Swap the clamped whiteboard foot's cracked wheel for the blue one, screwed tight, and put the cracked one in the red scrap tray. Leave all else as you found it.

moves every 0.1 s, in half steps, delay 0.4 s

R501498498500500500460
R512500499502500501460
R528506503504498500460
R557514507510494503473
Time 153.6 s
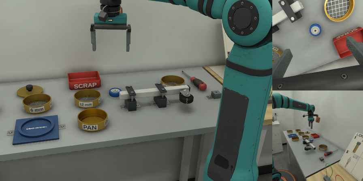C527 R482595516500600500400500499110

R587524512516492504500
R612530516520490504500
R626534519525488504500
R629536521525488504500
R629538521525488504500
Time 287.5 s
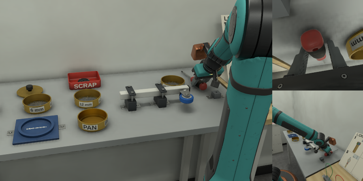C527 R571641543481582554406500467041

hold
R498490499
R498478499
R499458497
R499440497
R504424493500508500500
R506416489500516500540
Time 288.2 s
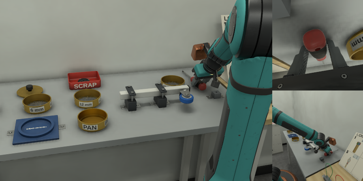C527 R571640543481582554406500467040

R509412482500530500540
R510412476500540500540
R512414473500546500540
R513420471500546500500
R511434474500538500500
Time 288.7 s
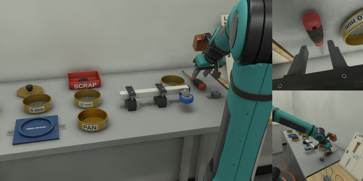C527 R571627542484582554404500472060

R509450482500528500500
R506472489500516500500
hold
hold
hold
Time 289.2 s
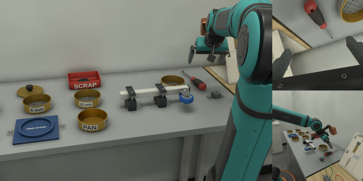C527 R574610537501583556400500502110

hold
hold
hold
hold
hold
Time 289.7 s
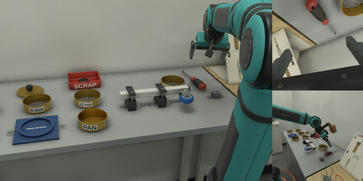C527 R574608536504583556400500507110

hold
hold
hold
hold
hold
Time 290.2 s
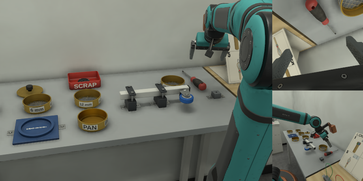C527 R574608536504583556400500507110

done
